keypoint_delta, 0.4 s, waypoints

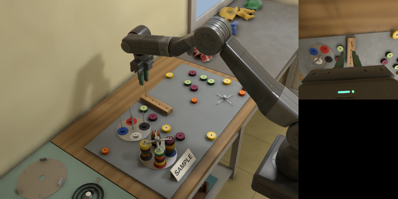R -78 838 1163, 0 100 0, 60 0 80, 24. Base. Camera 983, -4 63 77, 100 6 0

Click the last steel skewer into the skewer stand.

R501517519500499501500499501 B500500500
